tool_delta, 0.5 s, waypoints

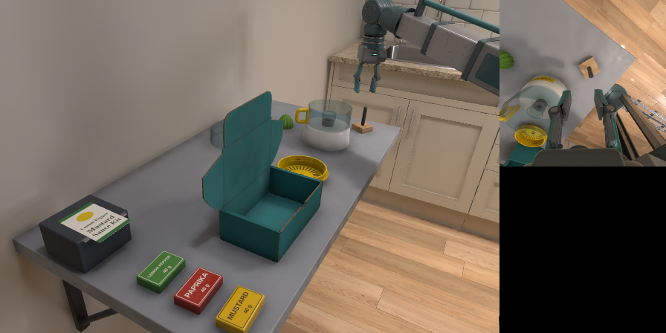R 378 374 1205, 0 100 0, 100 0 7, 40. Base. Camera 1408, 1 49 87, 100 -2 0

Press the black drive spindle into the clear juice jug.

R514523542500501468500 B500500500
